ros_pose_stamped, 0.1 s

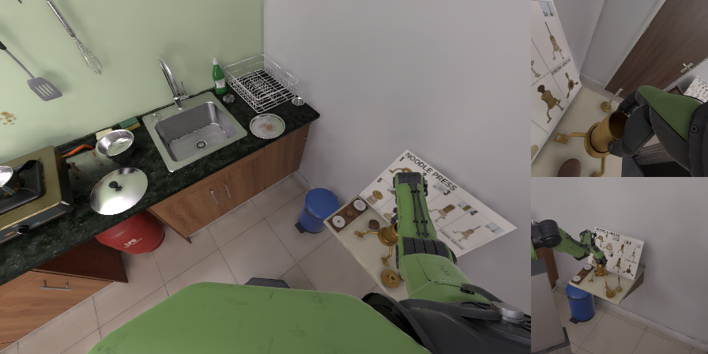R 388 -486 180, 0 0 -100, -89 -45 0, 51, tips 14 14 124, 24 80 125, 6 80 126, -11 43 56. Base. Camera 119 6 918, 53 4 -84, 7 -100 0
pose: {position: {x: 0.3880, y: -0.4856, z: 0.1803}, orientation: {x: 0.851, y: -0.525, z: -0.002, w: 0.000}}
gripper: {position: 0.0510}
thumb: {thumb_x: 0.0137, thumb_y: 0.0141, thumb_z: 0.1241}
index: {index_x: 0.0237, index_y: 0.0801, index_z: 0.1255}
middle: {middle_x: 0.0064, middle_y: 0.0801, middle_z: 0.1256}
ring: {ring_x: -0.0106, ring_y: 0.0429, ring_z: 0.0562}
base: {forward: 0.0000, left: 0.0000, turn_left: 0.000}

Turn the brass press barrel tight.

pose: {position: {x: 0.3876, y: -0.4862, z: 0.1796}, orientation: {x: 0.787, y: -0.617, z: -0.013, w: 0.021}}
gripper: {position: 0.0360}
thumb: {thumb_x: 0.0167, thumb_y: 0.0354, thumb_z: 0.1201}
index: {index_x: 0.0227, index_y: 0.0693, index_z: 0.1238}
middle: {middle_x: 0.0064, middle_y: 0.0697, middle_z: 0.1228}
ring: {ring_x: -0.0106, ring_y: 0.0425, ring_z: 0.0563}
base: {forward: 0.0000, left: 0.0000, turn_left: 0.001}
